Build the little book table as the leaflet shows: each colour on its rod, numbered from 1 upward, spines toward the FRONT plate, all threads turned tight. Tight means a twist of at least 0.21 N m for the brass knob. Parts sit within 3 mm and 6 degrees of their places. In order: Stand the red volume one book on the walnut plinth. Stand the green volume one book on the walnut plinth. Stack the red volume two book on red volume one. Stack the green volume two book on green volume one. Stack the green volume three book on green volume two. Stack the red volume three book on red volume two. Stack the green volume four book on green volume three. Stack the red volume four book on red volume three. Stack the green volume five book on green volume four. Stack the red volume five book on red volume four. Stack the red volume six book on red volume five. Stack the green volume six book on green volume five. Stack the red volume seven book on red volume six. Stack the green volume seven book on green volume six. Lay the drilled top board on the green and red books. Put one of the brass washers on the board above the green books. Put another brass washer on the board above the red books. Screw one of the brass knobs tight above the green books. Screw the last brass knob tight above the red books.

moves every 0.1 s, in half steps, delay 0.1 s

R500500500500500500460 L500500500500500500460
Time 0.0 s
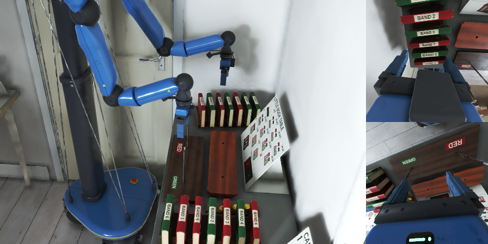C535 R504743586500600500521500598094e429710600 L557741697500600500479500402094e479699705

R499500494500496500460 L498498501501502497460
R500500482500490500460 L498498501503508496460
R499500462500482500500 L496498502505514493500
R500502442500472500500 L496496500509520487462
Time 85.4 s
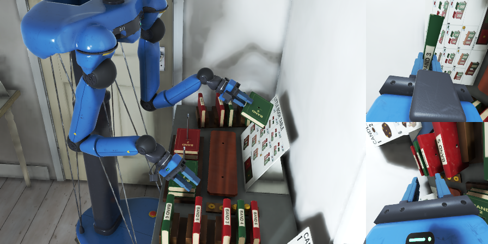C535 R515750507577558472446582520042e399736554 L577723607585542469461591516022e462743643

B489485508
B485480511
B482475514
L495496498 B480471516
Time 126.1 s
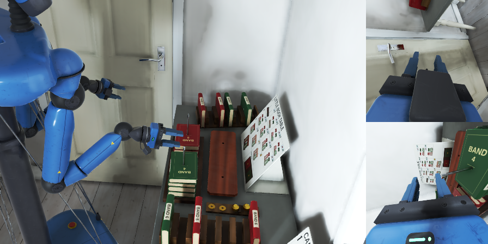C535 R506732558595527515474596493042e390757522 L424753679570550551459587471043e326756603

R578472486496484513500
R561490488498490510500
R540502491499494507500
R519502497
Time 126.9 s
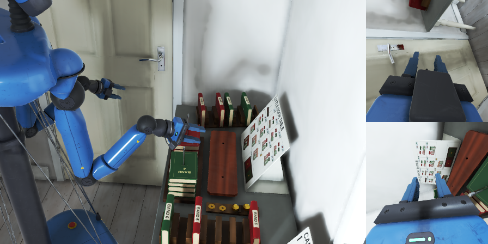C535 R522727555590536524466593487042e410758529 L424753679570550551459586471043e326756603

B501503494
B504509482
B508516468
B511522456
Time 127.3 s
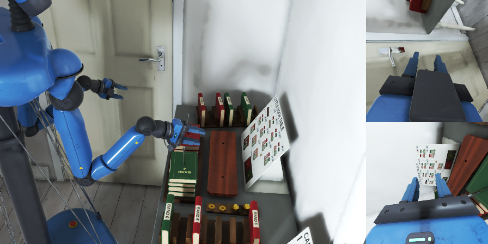C535 R521727550591536519466593490042e407758530 L430752679573550547457587474043e328756608

B514527445
B516530437
B518533431
B518534428
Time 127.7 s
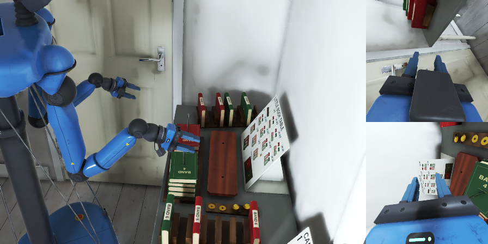C535 R514727532593536499464593497042e399758536 L452753678581550530453587484043e336756628

B518534429
B517532432
B516530438
B514526446
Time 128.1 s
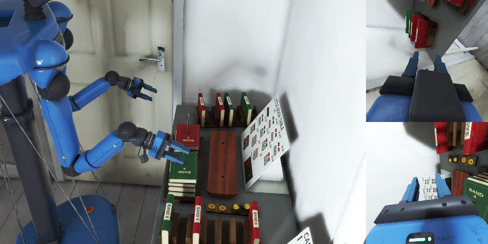C535 R504727519592536482464593504042e392758544 L470753673585550515450586492043e349756647

B511521457
B507514469
B504508483
hold
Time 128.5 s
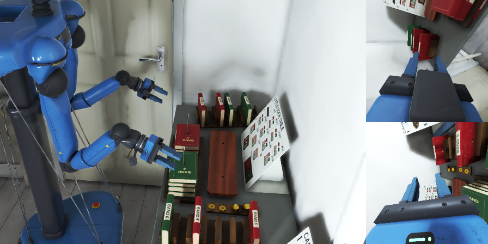C535 R499727512589536473465593507042e389758549 L480753669586550506450586497043e357756655

hold
hold
hold
hold
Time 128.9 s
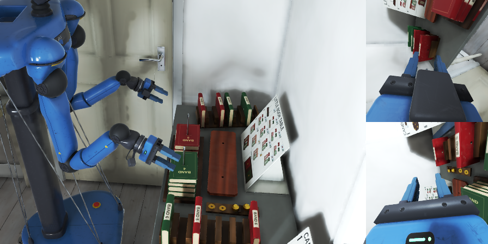C535 R499727511589536473465593507042e389758549 L480753668586550506450586498043e357756655

R494508510 L513506504500500504497
R487518520 L531512509499500512500
R479534538501496502500 L554522518499500521500
R470548553500494504500 L574532523500498527500
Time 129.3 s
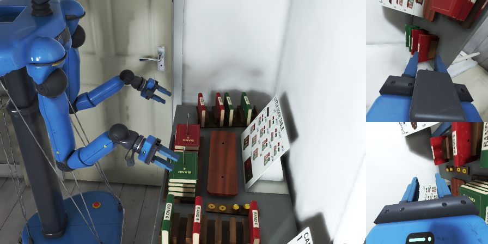C535 R495733518589537475464593507042e383758551 L489757671580559506441580497040e368758656

R464556563501492506500 L586534529501498533500
R460560567502488508500 L587530530500498536500
R459564570503486510500 L583526532498498537500
R459564570504484512500 L577522533498500537500
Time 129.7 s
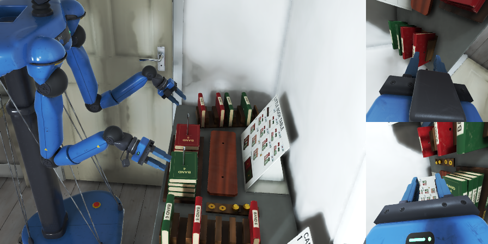C535 R487745531589542482458591505042e365756554 L506763677564577507423564496040e399755662

R459564570503480514500 L571514534498500537500
R461564569504478516500 L565510532496498538500
R461560566504476518500 L556506532496498538500
R465552560504478516500 L549502531496500536500
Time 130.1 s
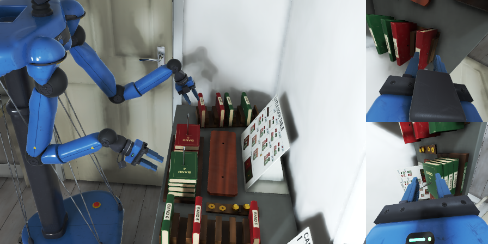C535 R479759546585553497447585500042e353752552 L521766685539592505408539494040e426743668

R473538545504484512500 L539498530496500536500
R482524527504488507500 L530494530496498536500
R493512513 L522490527496498533500
R497504504501498502500 L514488524496500531500
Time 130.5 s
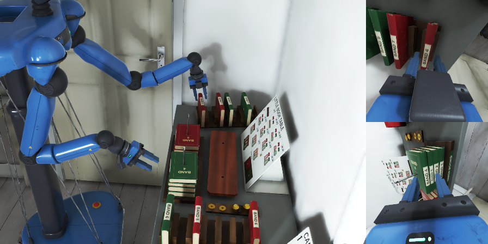C535 R475765553581558505442582496042e349751550 L529764692510600501401510493040e445726673

L506490517496500524500
L503492510498500514500
hold
L498498501
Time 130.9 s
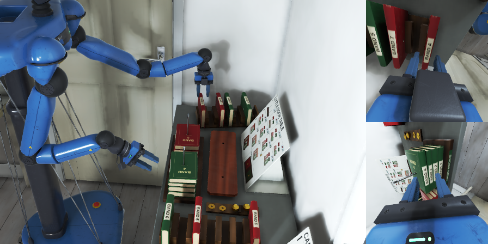C535 R474765553581558506442581496042e349751551 L530763694500600500400500493040e452715676

L497500499500500500500
L500500500
hold
L500502500
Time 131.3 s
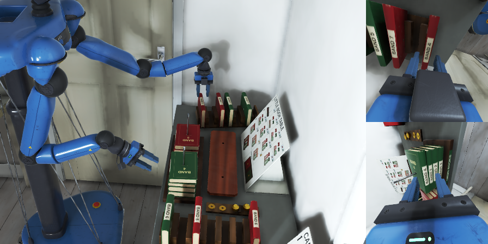C535 R474765553581558506442581496042e349751551 L529763694500600500400500493040e452715676

L499514498
L497530499
L497548499
L497556499
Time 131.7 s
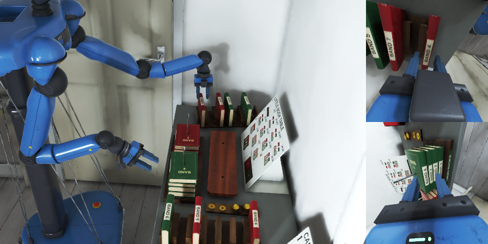C535 R474765553581558506442581496042e349751551 L529770694500600500400500493040e452717676

L497546499
L500530500
L500516500
L500506500
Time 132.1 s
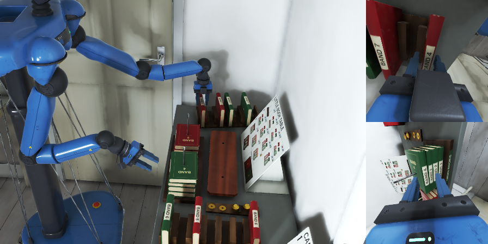C535 R474765553581558506442581496042e349751551 L529777694500600500400500493040e451717675

hold
hold
L500500500500500500460
hold
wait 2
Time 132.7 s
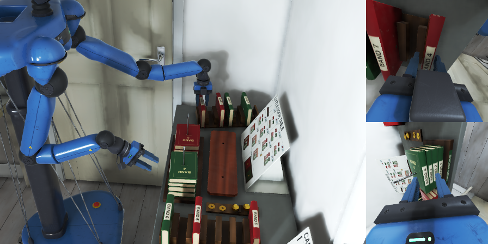C535 R474765553581558506442581496042e349751551 L529778694500600500400500493033e451717675

hold
hold
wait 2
L500496500
L500490500
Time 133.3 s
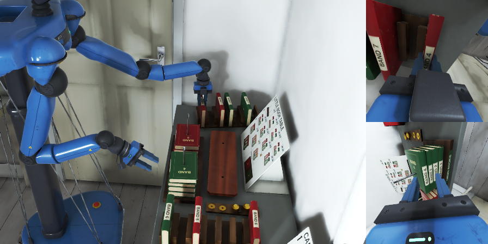C535 R474765553581558506442581496042e349751551 L529778694500600500400500493022e451717675

L500480500
L497458499
L497436499501500497500
L495416498502500490500
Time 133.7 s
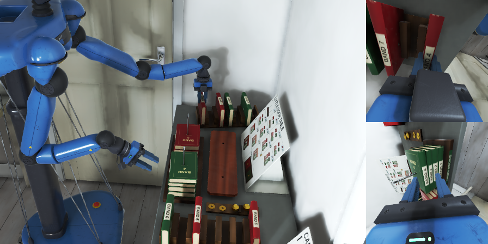C535 R475765553581558506442581496042e349751551 L529769694501600500400501493022e451718675

L490406498502500481500
L485410496502500472500
L483418488502500468500
L484438472501500466500
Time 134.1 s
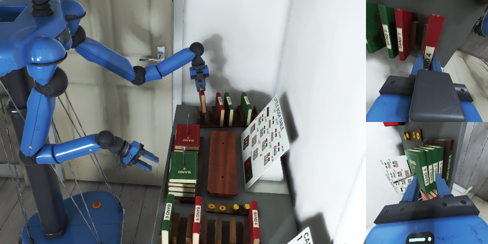C535 R475765553581558506442581496042e349751551 L526750692521598502402521493022e444727674

L489456456500502464500
L493472441501504462500
L493478432501504462500
L488484430499504462500
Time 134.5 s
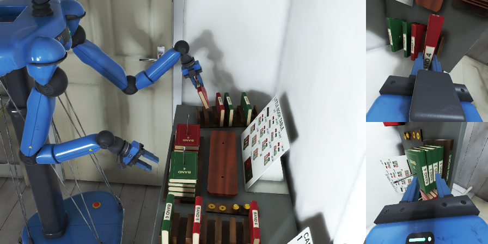C535 R475765553581558506442581496042e349751551 L524743678551586501414551495022e432739668

L485486429499504462500
L483486430500504464500
L481488431500504464500
L479490430499504462500
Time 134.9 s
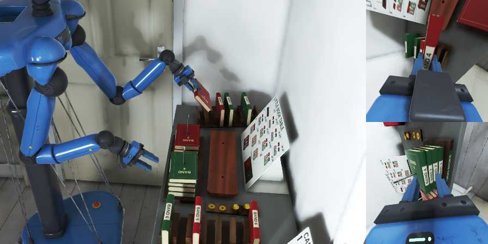C535 R475765553581558506442581496042e349751551 L520740663573569499431573497022e417749661

L476492429501504462500
L472492431501504462500
L471494432499506462500
L469498433499506462500
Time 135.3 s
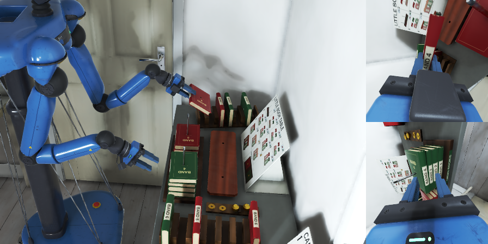C535 R474765553581558506442581496042e349751551 L514739649588548497452588499022e397756656

L468500431499504462500
L465500430499504462500
L463502431501504462500
L462504434499504462500
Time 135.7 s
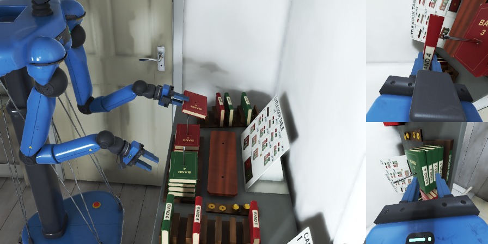C535 R474765553581558506442581496042e349751551 L507740634598521495479598500022e379758658

L462504438498504465500
L472502453500504473500
L482502469501504484500
L491500487501502493500
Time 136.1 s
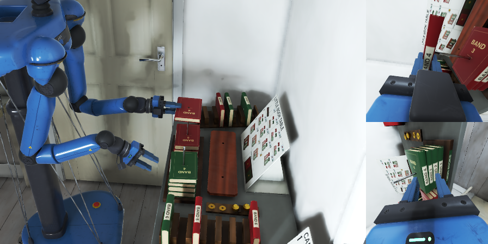C535 R474765553581558506442581496042e349751551 L500741623600502492498600500022e371758661

L498498496
L500498500499500498500
hold
hold
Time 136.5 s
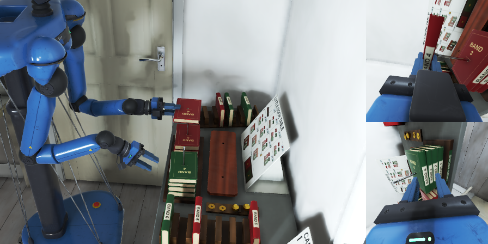C535 R474765553581558506442581496042e349751551 L500741623600501492499600500022e371758661

L502502508501500497500
L504504513
L504504509501498497500
L502504504
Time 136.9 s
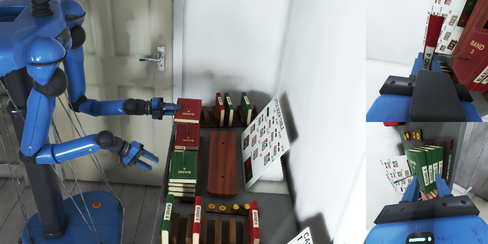C535 R474765553581558506442581496042e349751551 L501742624600500492500600500022e371758661

L500504500
L500504500
L498506501
L498510501
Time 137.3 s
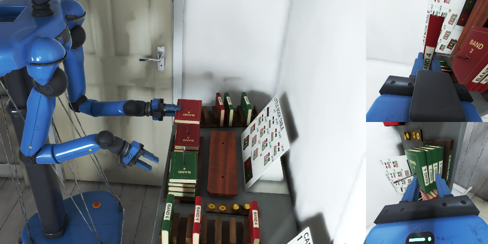C535 R474765553581558506442581496042e349751551 L501744625600500493500600500022e370758661

L500514500
L500516500
L500510500
hold
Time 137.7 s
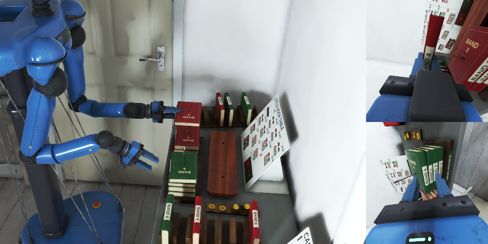C535 R474765553581558506442581496042e349751551 L501747624600500493500600500022e370758661

hold
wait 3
L498494501
hold
hold
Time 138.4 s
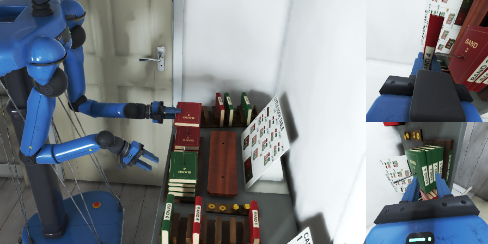C535 R474765553581558506442581496042e349751551 L501747624600500493500600500022e370758661

hold
L500512500
L500530500
L500552500
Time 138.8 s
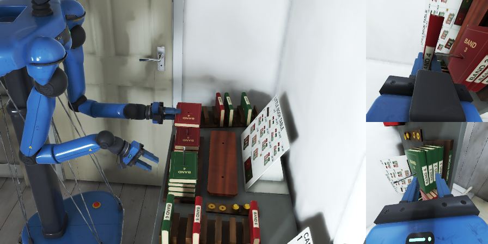C535 R474765553581558506442581496042e349751551 L501752624600499493501600500022e370758661

L500566500
L500568500
L500560500
L500542500
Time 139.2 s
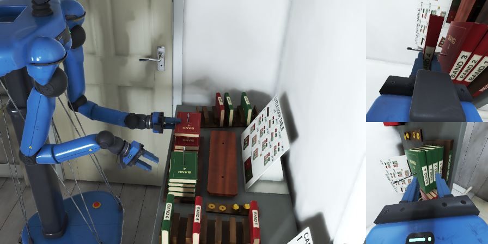C535 R474765553581558506442581496042e349751551 L501766624600499493501600501022e370758661

L498522501500500500510
L498508501500500500506
hold
hold
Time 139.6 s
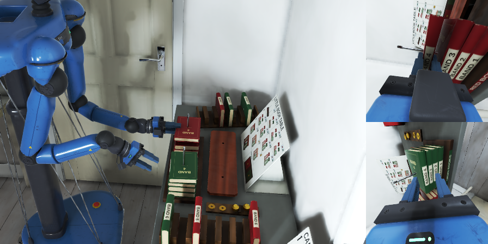C535 R474765553581558506442581496042e349751551 L501769624600500492500600501022e370758661

hold
hold
hold
hold
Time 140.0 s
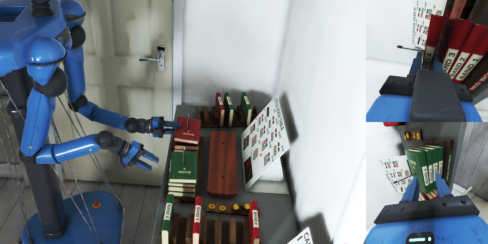C535 R474765553581558506442581496042e349751551 L501769625600500492500600501028e370758661

hold
L498498501
L494500501
L483502502
L474502502
L470502502
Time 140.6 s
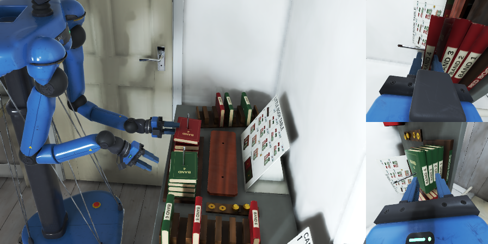C535 R474765553581558506442581496042e349751551 L497769625600500493500600501028e368757662

L467502501
L470498502
L475494504500500500513
L477488512499498507500
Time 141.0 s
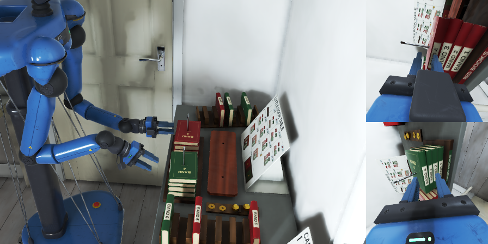C535 R474765553581558506442581496042e349751551 L491768626600500493500600500028e363756665

L474486520501496515500
L479486530501494520500
L486486538500494522500
L489486546501494524500
